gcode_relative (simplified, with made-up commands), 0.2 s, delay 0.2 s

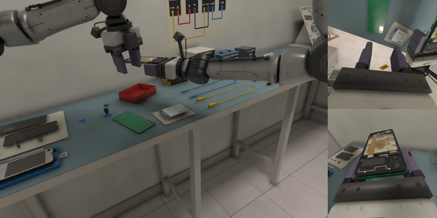R 351 -9 1014, 71 70 0, 70 -71 -1, 74. L 248 85 1056, 10 -7 -99, 51 -85 11, 43. Base. Camera -333 115 1193, 87 -18 -45, -25 -96 -9

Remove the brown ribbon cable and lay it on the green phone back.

T1 G91 G1 X0.0 Y0.0 Z0.0 A0.0 B0.0 C0.0 S60.0
T2 G91 G1 X33.7 Y-24.1 Z1.2 A2.8 B-2.9 C4.6 S13.7
